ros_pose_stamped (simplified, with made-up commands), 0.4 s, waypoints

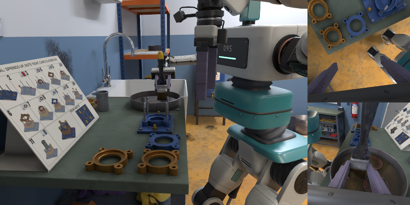R 261 -374 72, 34 83 -43, 92 -40 -3, 50. L 321 163 186, 0 0 -100, -65 -76 -1, 128. Base. Camera 648 726 331, -28 -92 -27, -95 30 -2
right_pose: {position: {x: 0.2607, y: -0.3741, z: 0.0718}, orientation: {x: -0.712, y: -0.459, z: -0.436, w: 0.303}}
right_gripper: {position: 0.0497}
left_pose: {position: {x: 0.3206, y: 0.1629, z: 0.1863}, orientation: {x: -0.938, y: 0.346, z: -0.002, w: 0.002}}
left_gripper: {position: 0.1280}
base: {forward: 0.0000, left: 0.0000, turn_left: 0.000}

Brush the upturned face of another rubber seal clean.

right_pose: {position: {x: 0.2199, y: -0.3570, z: 0.0718}, orientation: {x: -0.707, y: -0.471, z: -0.447, w: 0.280}}
right_gripper: {position: 0.0398}
left_pose: {position: {x: 0.3194, y: 0.1629, z: 0.1872}, orientation: {x: -0.938, y: 0.346, z: -0.002, w: 0.002}}
base: {forward: -0.0003, left: -0.0001, turn_left: 0.000}
